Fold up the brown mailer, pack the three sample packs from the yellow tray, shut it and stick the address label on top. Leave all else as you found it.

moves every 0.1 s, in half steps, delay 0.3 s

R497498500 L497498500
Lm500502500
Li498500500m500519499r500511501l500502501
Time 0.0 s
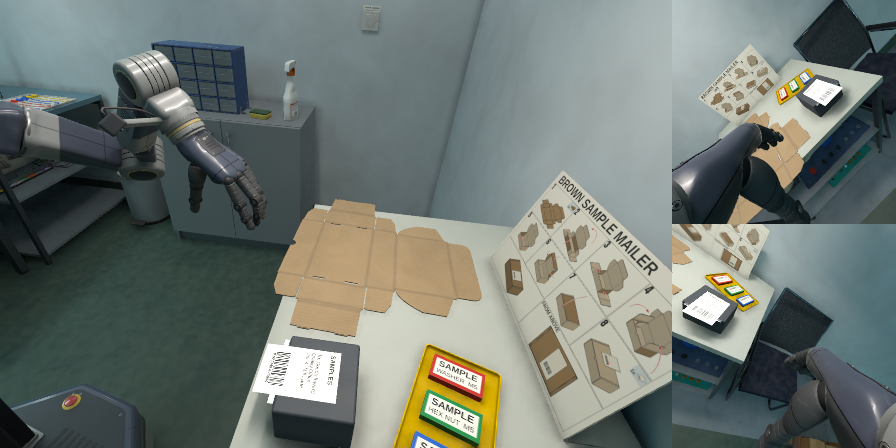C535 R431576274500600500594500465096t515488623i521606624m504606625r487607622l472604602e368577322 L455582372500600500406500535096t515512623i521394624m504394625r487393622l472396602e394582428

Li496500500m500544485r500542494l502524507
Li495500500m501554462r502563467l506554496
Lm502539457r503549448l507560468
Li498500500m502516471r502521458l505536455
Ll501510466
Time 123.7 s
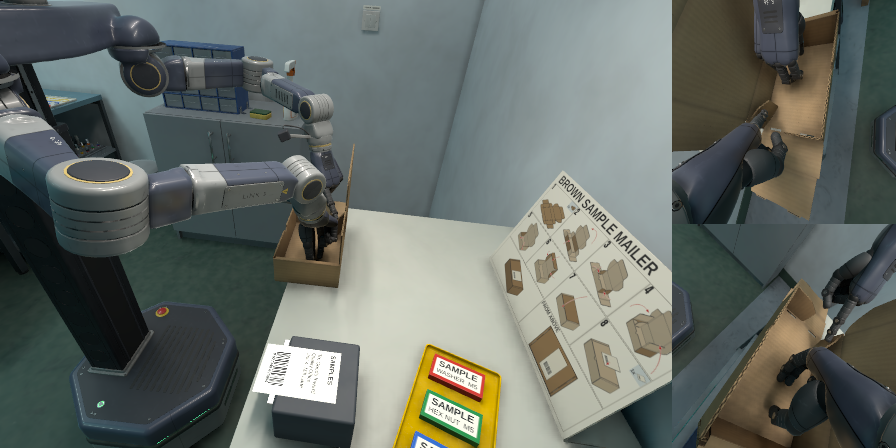C535 R495625396509596474520524595035t515521624i524569624m506573626r490540566l479539559e436554332 L492616453476592530443462573000t531417587i524349586m505460564r490462559l479462554e446551519

R496536495m501500500 L447522574480510488500i499502502e386540576
L443526569478510487500i499503503e374544565
L441526560477508485500i499502503
L436528554478506487500
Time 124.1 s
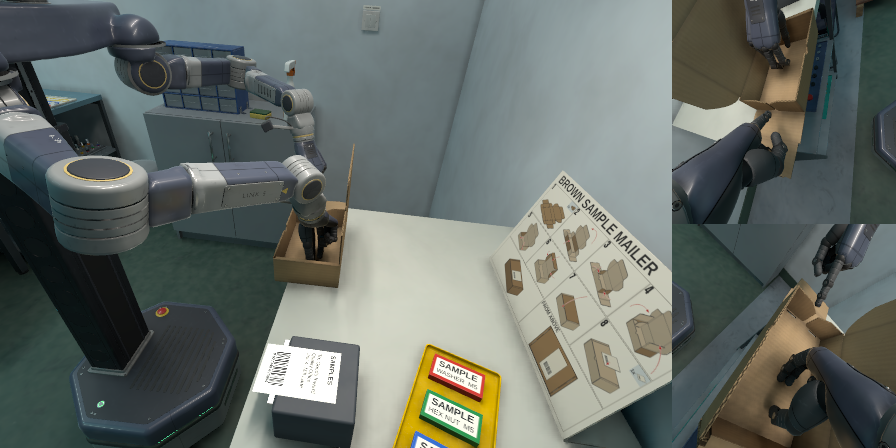C535 R495625396509596473520524595035t515521624i523569624m506573625r490540566l479539559e436554332 L482618468484596522444473578000t531417587i528353593m505460564r490462559l479462554e428555537

L435528550478504487500
L449522536484504490500
Ri503534500 L479512515492502496500
hold
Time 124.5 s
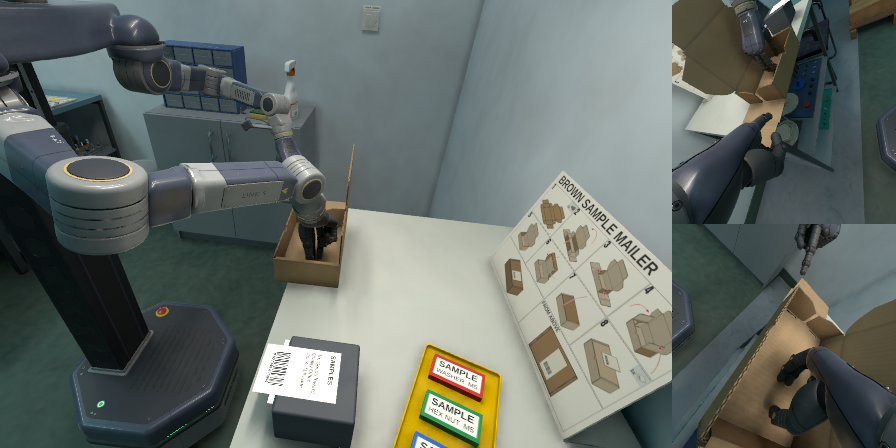C535 R495625396509596473520525595035t515521624i523569624m507573625r490540566l479539559e436554332 L469624481496600506447493585000t531417587i527356596m505460564r490462559l479462554e398566548

L504502499
R498536494
hold
hold
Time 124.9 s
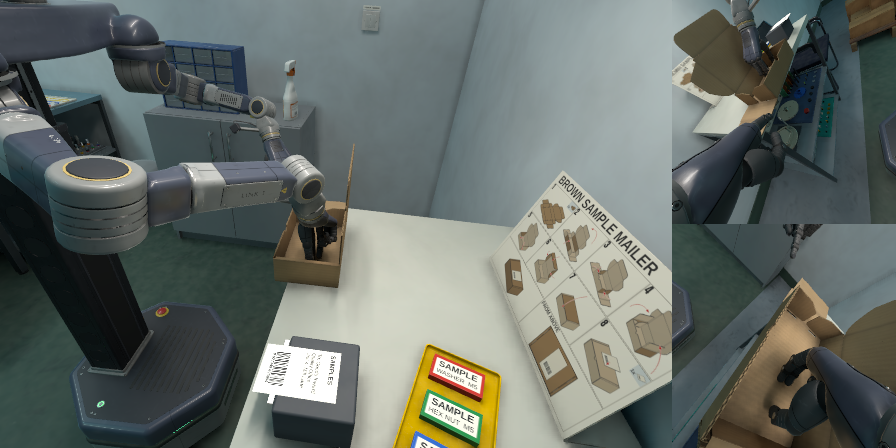C535 R495625396509596473520525595035t515521624i523569624m507573625r490540566l479539559e436554332 L462627486501600498448502586000t531417587i527356597m505460564r490462559l479462554e384571547

Ri504534500 L506504500
L507504499
hold
hold
L504506499499500498500
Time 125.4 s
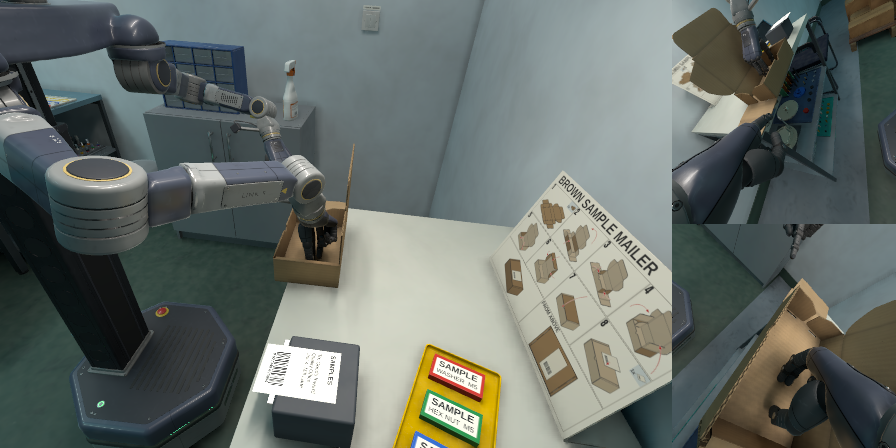C535 R495625396509596473520525595035t515521624i523569624m507573625r490540566l479539559e436554332 L462627486501600498448502586000t531417587i527356597m505460564r490462559l479462554e384571548

L510532502490498495500e484526490
L518560506484496490500e471554478
L521572506481496487500e469568466
L524570503481498487500e478568461
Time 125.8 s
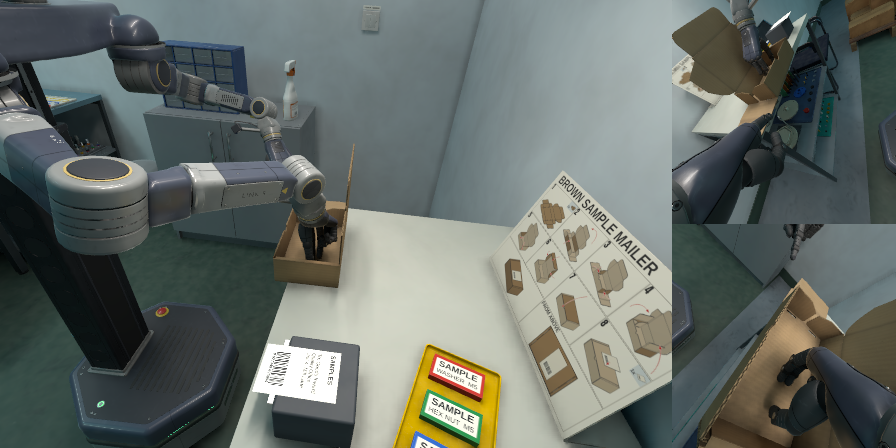C535 R495625396509596473520525595035t515521624i523569624m507573625r490540566l479539559e436554332 L463627486501600498448503586000t531417587i527356597m505460564r490462559l479462554e384572547

L533554501484498490500e498554467
L544536499489498493500
L554518496
L557502493
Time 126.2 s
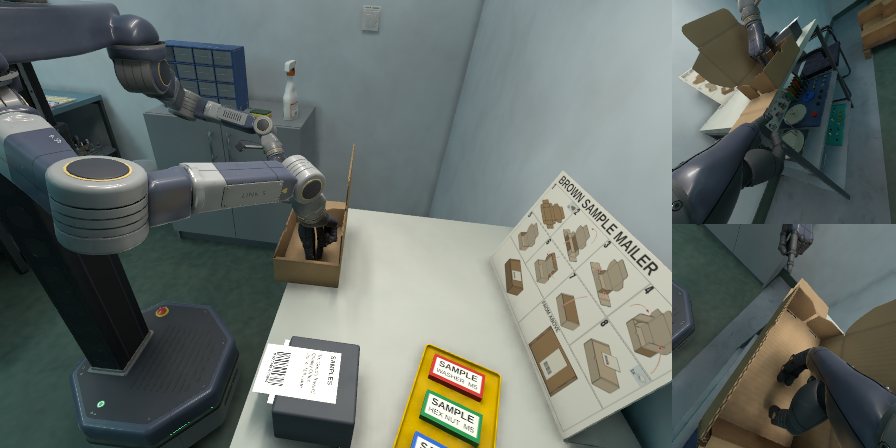C535 R495625396509596473520525595035t515521624i523569624m507573625r490540566l479539559e436554332 L467641487510598484447518583000t531417587i527356597m505460564r490462559l479462554e379585541

L540472495500502500500
Ri503535499 L520442496499508498500e524472516
L518432490495516497500i500498497e531472515
L527436482490524495500i500496493e544482505
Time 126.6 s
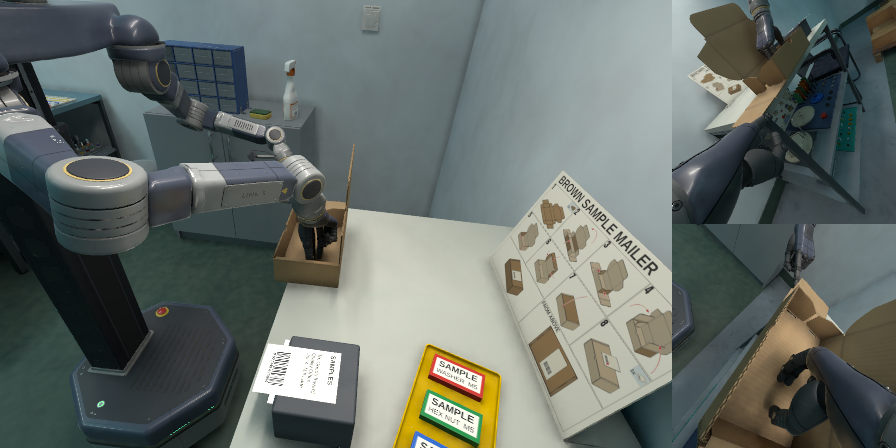C535 R495625396509596473520525595035t515521624i523569624m507573625r490540566l479539559e436554332 L478645486513597480447524582000t531417587i527356597m505460564r490462559l479462554e387590537

Rm499500500 L534444472488526495500i500495493e557490496
L537452463486526496500i500496494e563490491
Ri504534500 L538458455486526496500i500499498
Ri504533500 L536464446486526496500i500502503
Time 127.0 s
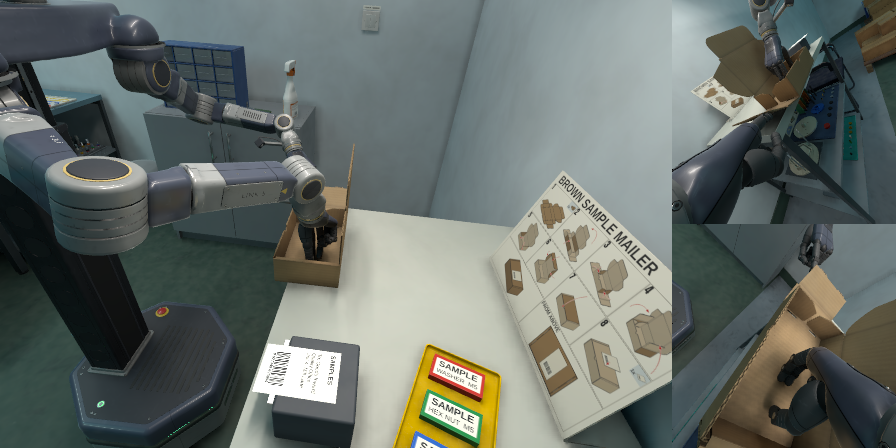C535 R495626396509596473520525595035t515521624i523570623m507573625r490540566l479539559e436554332 L482632484512596475458528586000t531417587i527356596m505460564r490462559l479462554e395585540

Ri504533501 L533472440487526498500i500505507
Ri503532501 L532480439490524498500i500505507
Rm501501500 L529486436490524498500i500505507e567492464
L527492435489522499500i500502503e561492461
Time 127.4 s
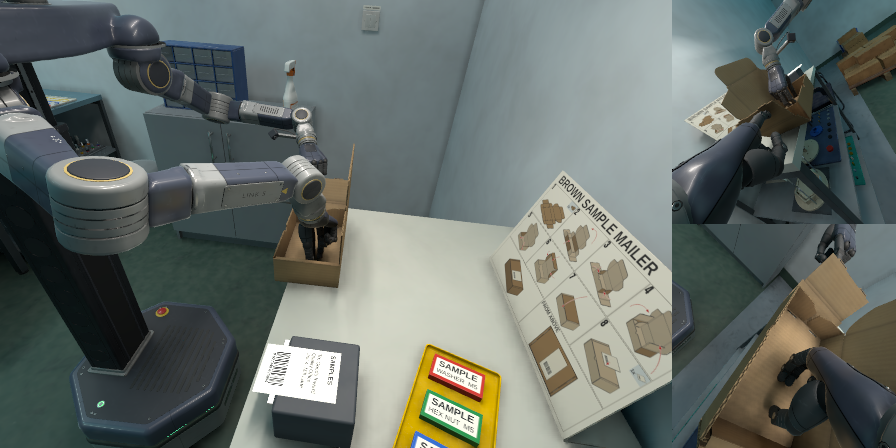C535 R495626396509596473520525595035t515521624i523570623m506572625r490540566l479539559e436554332 L490622474509592463477538589000t531417587i527355594m505460564r490462559l479462554e409583537

Ri503531501 L518498459492512499500i499498498
Rm500501501 Li499494492
Li499495493
Ri503530502 Li499495493
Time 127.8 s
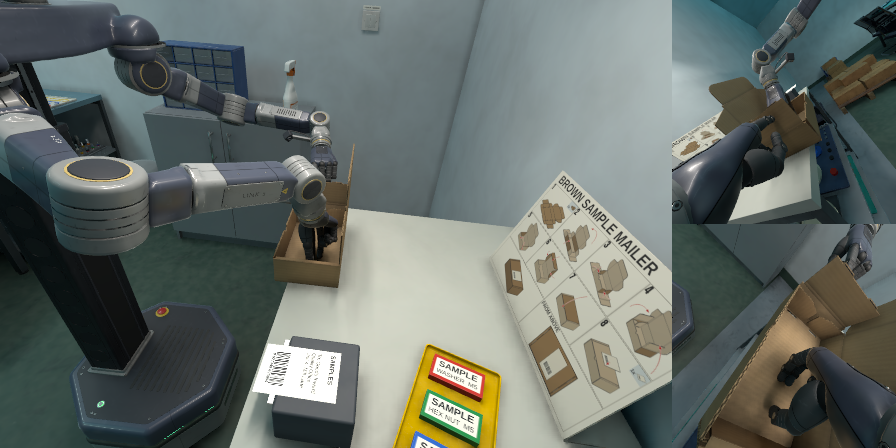C535 R495626396509596473520525595035t515521624i524570623m506572625r490540566l479539559e436554332 L496618460503589454494546588000t531417587i527361602m505460564r490462559l479462554e424582529

Li500495493
Ri502530502 Li501495493
L502496493500502500500t493535531i500526521m500498535r500498507l500499505
L501486483498504501500t484562537i498549528m501467561
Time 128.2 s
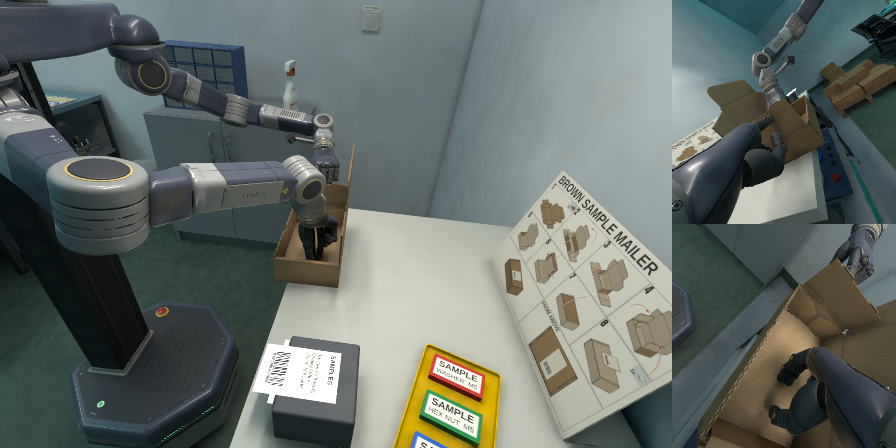C535 R495626396509596473520525595034t515521624i523569623m506572625r490540566l479539559e436554332 L496618458503588452495548588000t531417587i525357598m505460564r490462559l479462554e425582528

L502478477496504501500t485556528m501464553l500499504
L502476475494504500500i499524506
Rm500502501 L502478475494504500500t497513502i500514501
Ri503531501 L501478476496504501500t499507500i500513500
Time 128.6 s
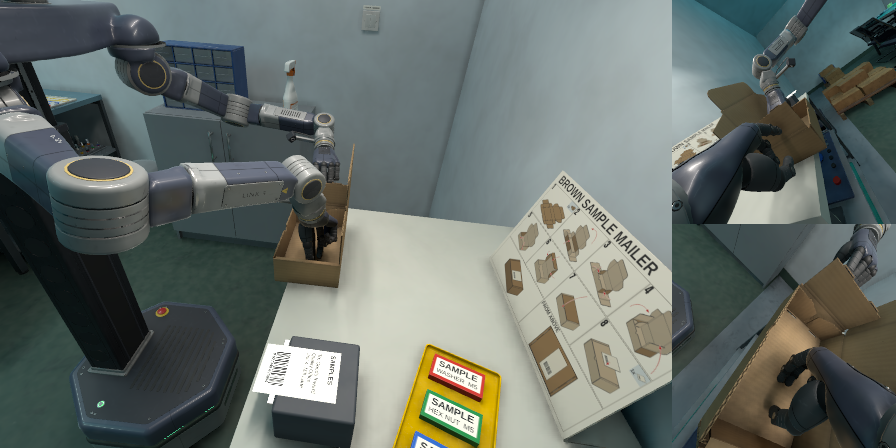C535 R495626396509596473520525595034t515521624i523569624m506572625r490540566l479539559e436554332 L496616456501587451497549587025t521459621i524394623m505446615r490460565l479461559e426582527

L501476476496504501500i500512500m500499500
Rm500503500 L502476475494504500500t500499500i500511500
L502478475494504500500t500494499i500505500m500505499r500500499l500500499e513492494
Rm500503501 L501478476494506500500t502477494i499511498m499511496r500500497l500500498e513490494
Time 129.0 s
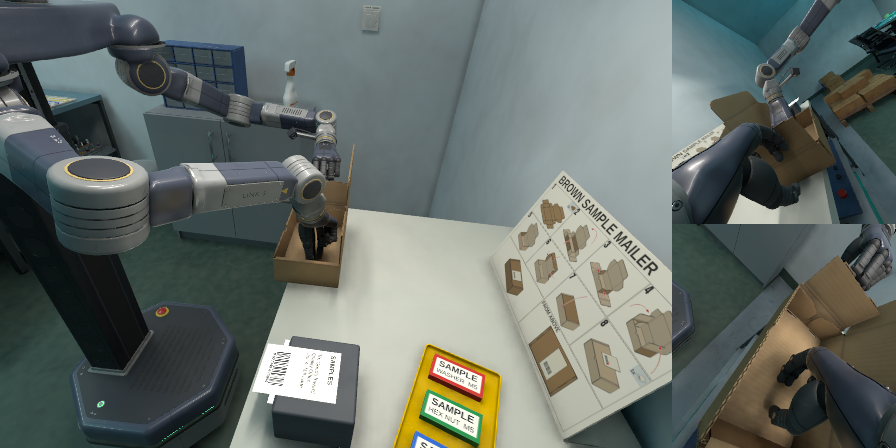C535 R495626396509596473520525595034t515521624i523569624m506572625r490540566l479539559e436554332 L496610451500585448499552585044t515482625i523418625m506427625r490460566l479461559e428581526

L500484482496504501500t503467489i499516496m499515494l501500497
L502492490t499506502i501499501m500492502r500500501l500500501
Lt498519505i501493502m501485505l500500502
Lm501482505
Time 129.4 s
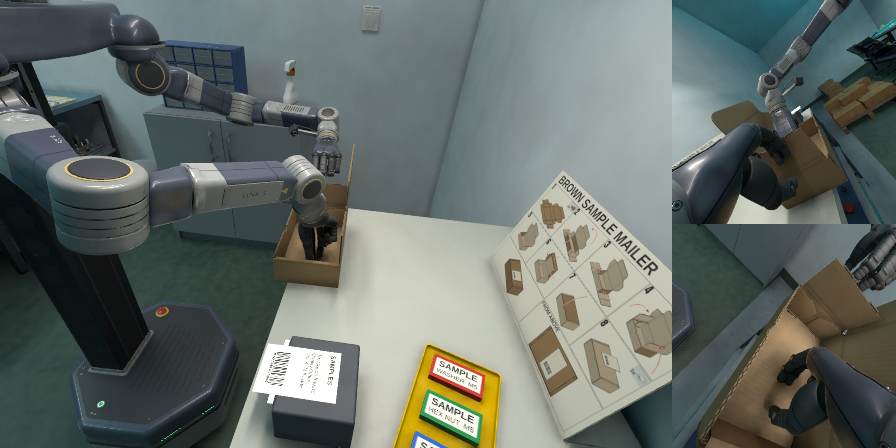C535 R495626396509596473520525595035t515521624i523569624m506573625r490540566l479539559e436554332 L496605446498583445503555583018t516467621i523431624m506437622r490460564l478461558e431580524

Lm501490502
hold
hold
L500516494484500500500m500500499
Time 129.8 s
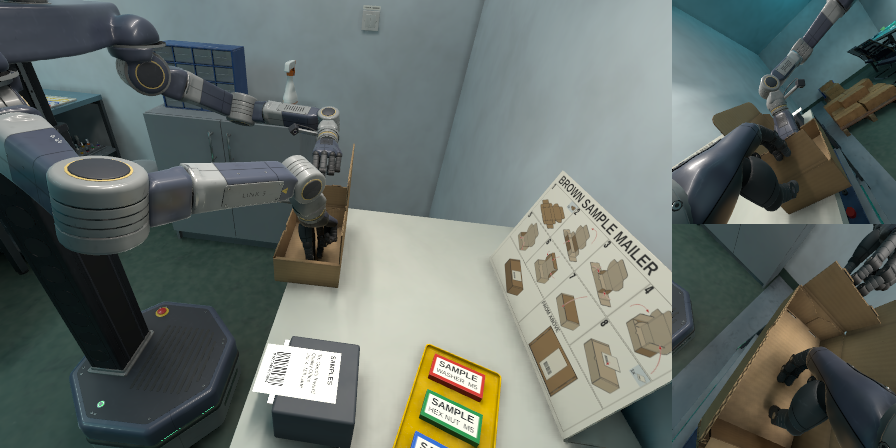C535 R495626396509596473520525595035t515521624i523569624m506573625r490540566l479539559e436554332 L496604445498583444503556583038t515478624i524427625m506424626r490460566l478461559e432580524

L500528487469500500500m500501499
L498536479464500501500m500502499
Ri504532501 L498536473473500502500m500503500
Rm500502501 L498530467496500501500m500503500
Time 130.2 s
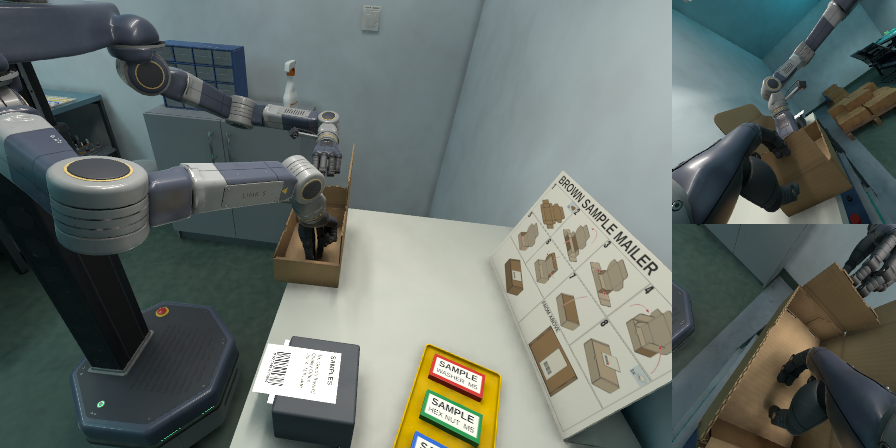C535 R495626396509596473520525595035t515521624i523569624m506573625r490540566l479539559e436554332 L496606444498578438502563578040t515480624i524427625m507422626r490460566l478461559e431582523

L499522464520500499500m500503500e511486504
L498514470533500498500
L499510477536500499500
L500506487523500499500
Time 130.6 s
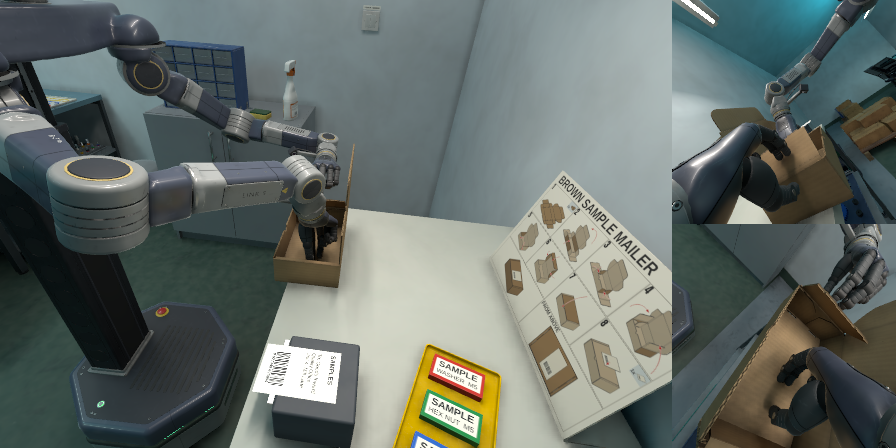C535 R495626396509596473520525595035t515521624i523569624m506573625r490540566l479539559e436554332 L495612438498570429502571570039t515480624i524427625m507425625r490460566l478461559e429591516

Ri503532501m500501501 Li500499500
L502504499503500500500m499500500
hold
Lm500500501
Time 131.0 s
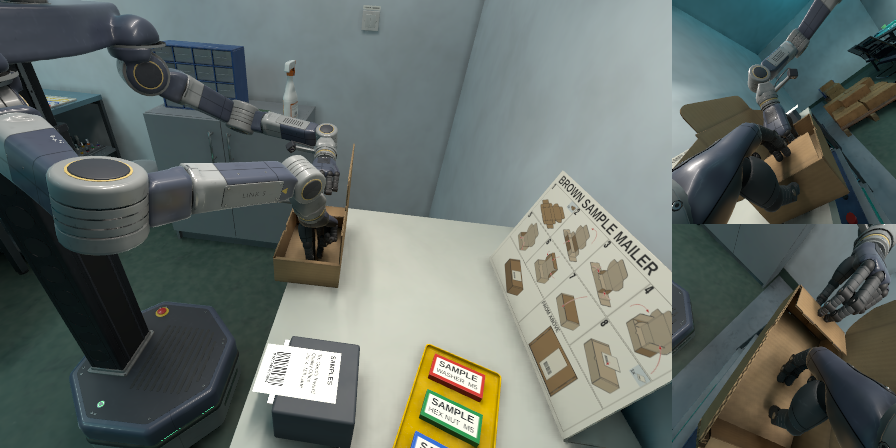C535 R495626396509596473520524595035t515521624i523569624m506573625r490540566l479539559e436554332 L495613435498582443503557582038t515480624i524427625m507427625r490460566l478461559e432585519

L503502497503500500500m500500501
L503504495514500501500
L502506490527500501500
L501508489533500498500
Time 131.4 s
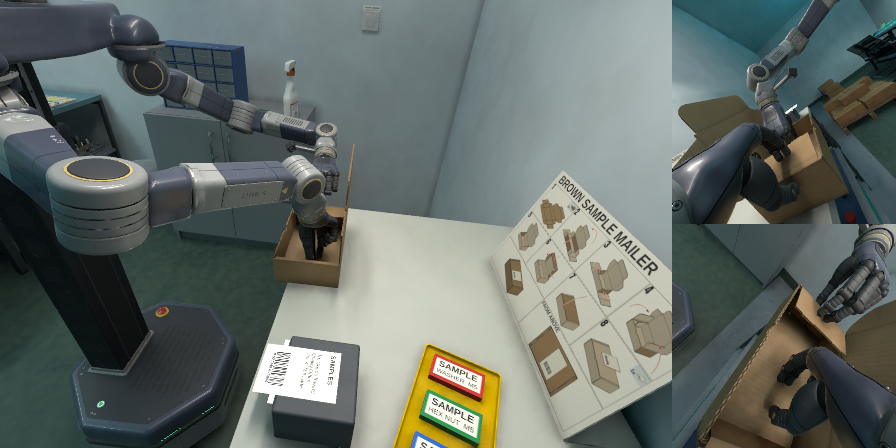C535 R495626396509596473520525595035t515521624i523569624m506573625r490540566l479539559e436554332 L495614435498583444503556583038t515480624i524427625m506427625r490460566l478461559e432584519

L501510489534500497500e528448505
Ri503533500 L501510489536500499500
L501510489536500499500
L499510490534500500500
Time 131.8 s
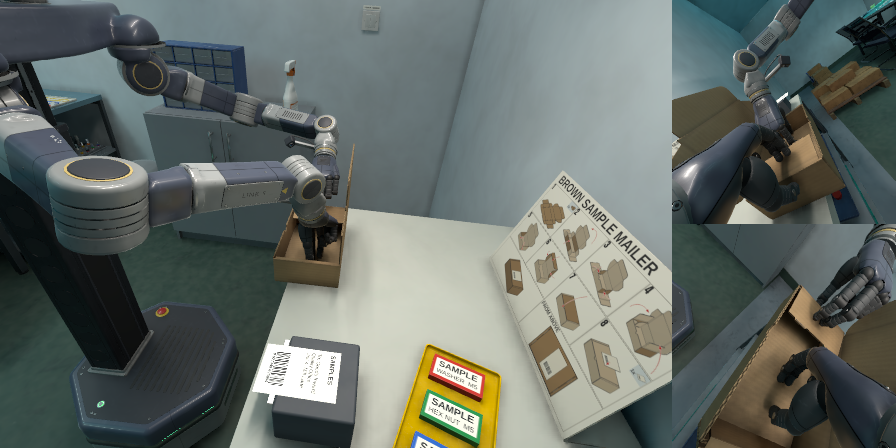C535 R495626396509596473520525595035t515521624i523569624m506573625r490540566l479539559e436554332 L495615434499592461503539592038t515480624i524427625m506427625r490460566l478461559e436579520

L499510490531500500500
L500506494520500499500t501499500m500499500
Lt501498500
Ri503532501 L503504500501500502500t501497500m501499501
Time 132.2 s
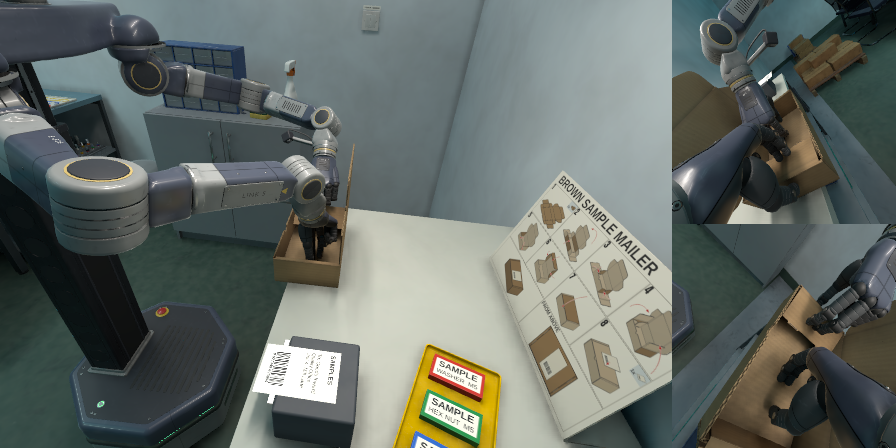C535 R495626396509596473520524595035t515521624i523569623m506573625r490540566l479539559e436554332 L495617433499599487503513599039t515481624i524427625m506427625r490460566l478461559e443567518

hold
L502504499t501497500
Rm500500501 L502506499503500500500
L500510497513500500500
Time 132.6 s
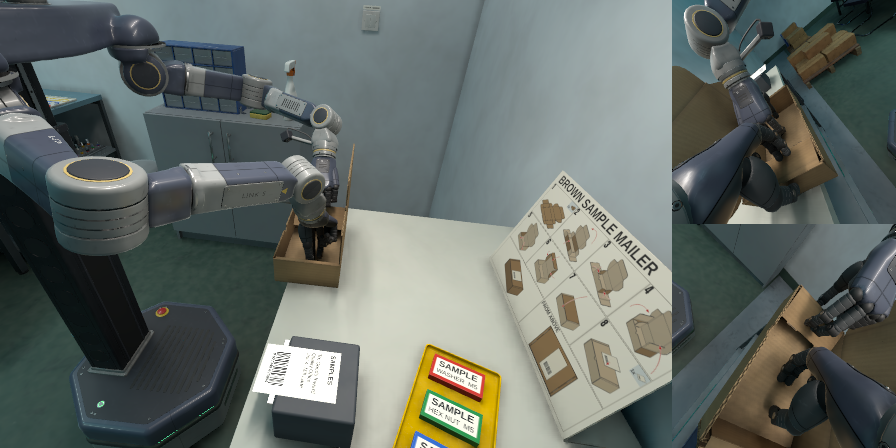C535 R495626396509596473520524595035t515521624i523569623m506573625r490540566l479539559e436554332 L495617433500600493503507600039t515481624i524427625m506426625r490460566l478461559e445564516

L500512494524500501500t501497500e523466475
L500514494530500501500e528458465
L500516494531500500500m499501500e527462461
L500518494531500500500e526466457
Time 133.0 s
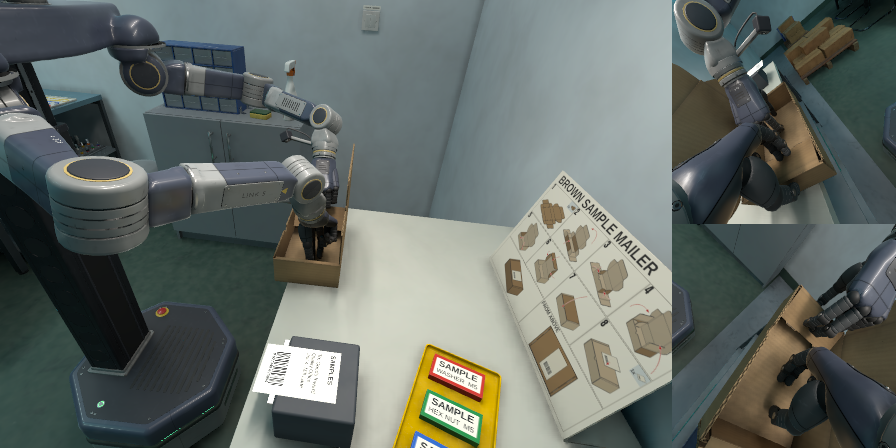C535 R495626396509596473520525595035t515521624i523569624m506573625r490540566l479539559e436554332 L495617433500600499503501600039t515480625i524427625m507426626r490460566l478461559e446562515

L502518496531500500500
L502522499531500500500t500496499
L503524500530500498500t500496499
L503516500518500500500
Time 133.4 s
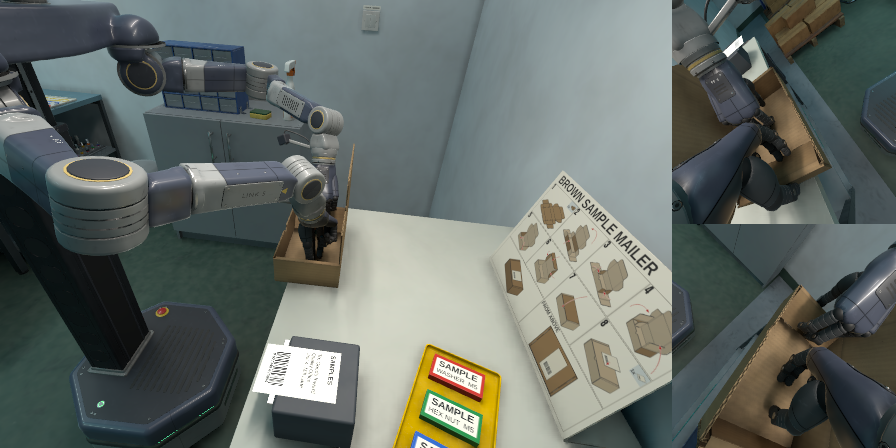C535 R495625396509596473520524595035t515521624i523569624m506572625r490540566l479539559e436554332 L495620433500597523503477597039t515480625i524427625m506427626r490460566l478461559e452553507

Lm500501500
hold
hold
Lt499500500i500505500
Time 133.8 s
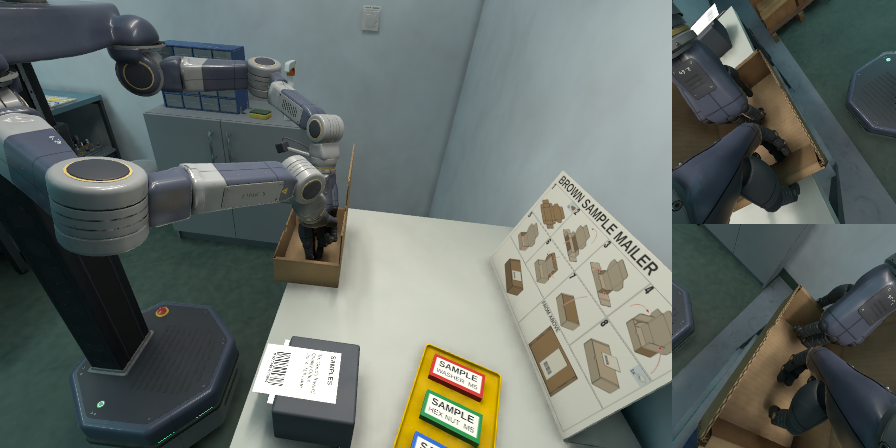C535 R495625396509596474520524595035t515521624i523569624m506572626r490540566l479539559e436554332 L495623434501592539503461592038t515480624i524427625m506427626r490460566l478461559e455550499

Lt500501500
Rm500501500 Li500505500
Li500505500
Lt500492499i500503499m500504499
L501504502t502474494i499511497m500512496r500499498l500500498
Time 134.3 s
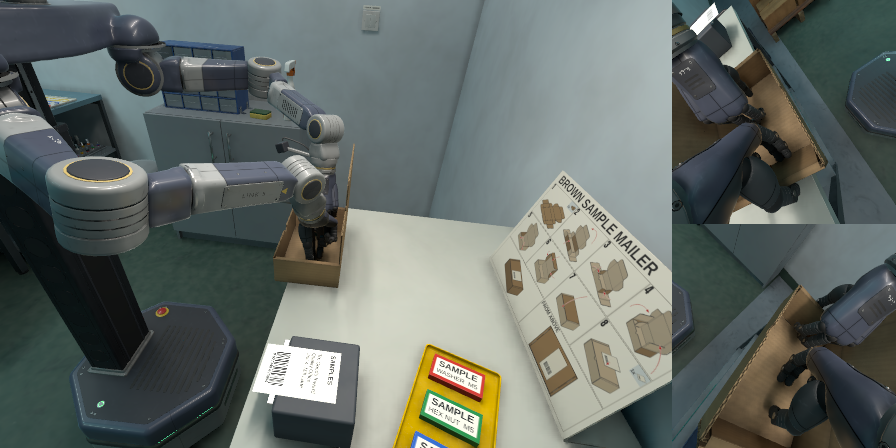C535 R495625396509596474520524595035t515521624i523569624m506572625r490540566l479539559e436554332 L495623433501592539503461592038t515482624i524431625m506427626r490460566l478461559e455550499

Ri503531501 Lt504459485i498518493m500519492r500500497l501500497
Lt504458482i497519493m499518492
Lt504460482i497519493m499520492r500500497l501499497
Lt504462483m499515494r500500497
Lt505463483i499513496m500511497l500500498
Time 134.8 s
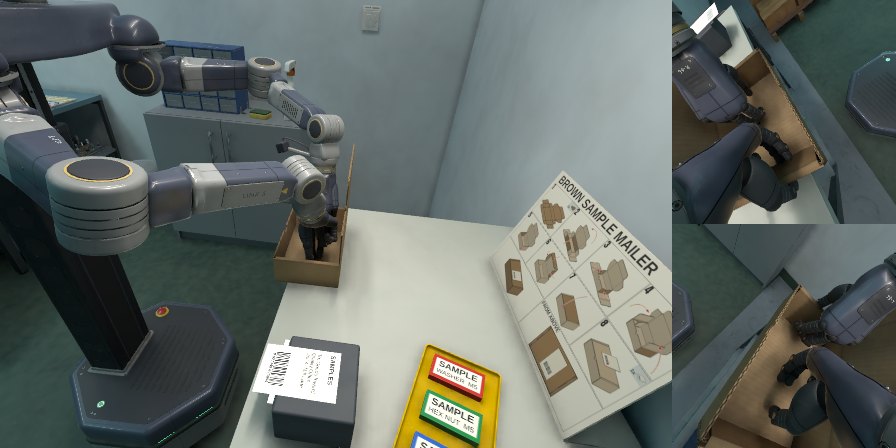C535 R495625396509596473520525595035t515521624i523569624m506572625r490540566l479539559e436554332 L495623434501592539503461592025t516475623i524437624m506432624r490460564l479461558e455550499

Rm500502501 Lt505464482i499511496m500509497r500500497l500500498
Ri503533501 Ll500500498
Lt504463481r499499497l500499498
L498504486494500500500l500499498
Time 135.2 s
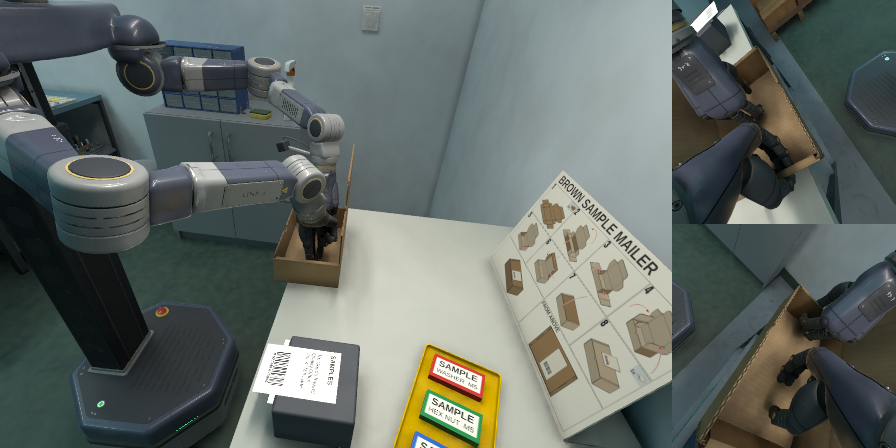C535 R495626397509596473520525595034t515521624i523568623m506572625r490540566l479539559e436554332 L495623436501592539503461592006t516468622i522448621m506445620r491460561l479460555e455550500

L498502488484500500500
L497502490479502502500r500499499l500499499
Ri503533500 L496502493476502502500e486524530
L498500494473500502500t505464482r500498499e483526533
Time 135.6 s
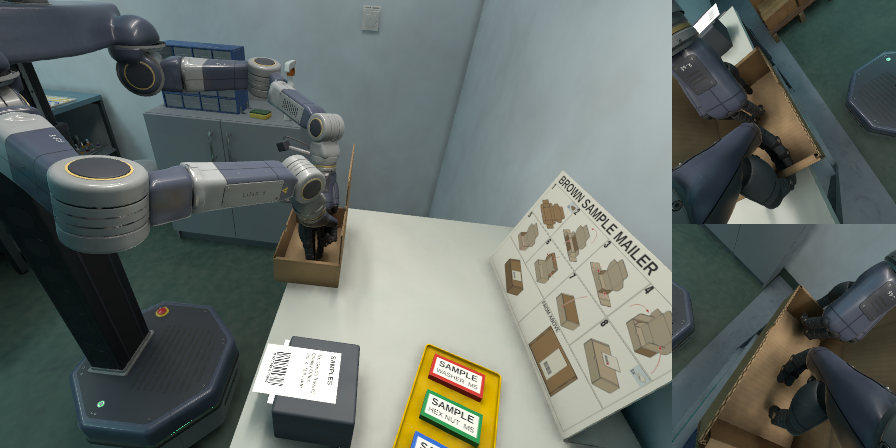C535 R495626396509596473520525595034t515521624i523568624m506572625r490540566l479539559e436554332 L495623436501593537502463593006t516468622i522448622m507446620r490459557l479459552e455550501

Ri503534500 L498500494473500502500m498509495
Rm500502501 L498500494479500502500t505466483i498512494
L498500491488500502500i498513493
Ri503533501 Lm500510494
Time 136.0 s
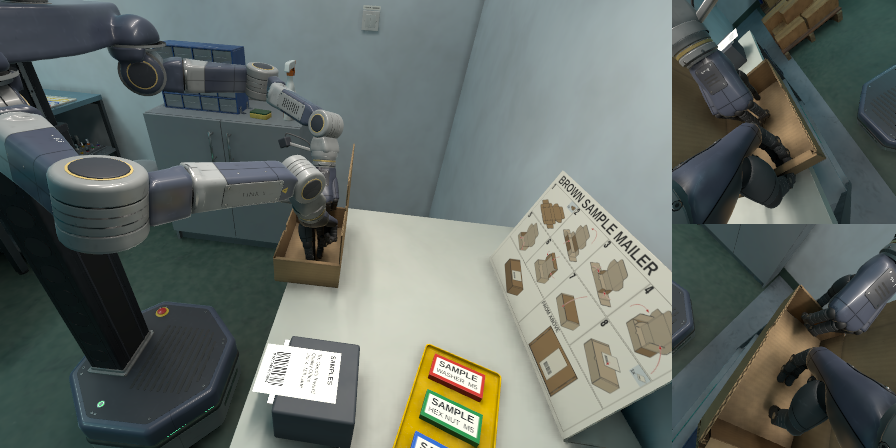C535 R495626396509596473520525595034t515521624i523569623m506572625r490540566l479539559e436554332 L495622436501598520503480598004t516466622i522448622m507446621r490458556l478458551e451555509

hold
hold
L498500494484502500500
L497498500472502501500
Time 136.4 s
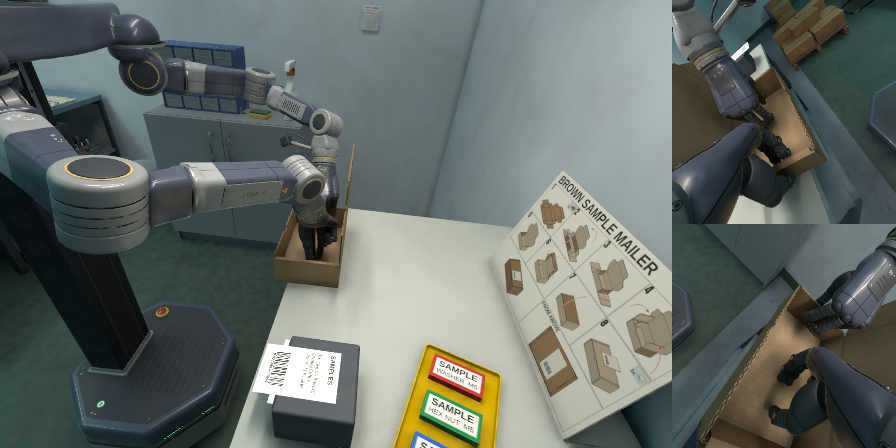C535 R495626396509596473520525595035t515521624i523569623m506573625r490540566l479539559e436554332 L495622436500599511503489599004t516465622i524448622m504445621r490457556l478458551e449558512

L501498504466502503500e471546527
L504498505467504502500t505468484i495515492m501512493
L501498502480502501500
Lt504471485i495517491m500514491
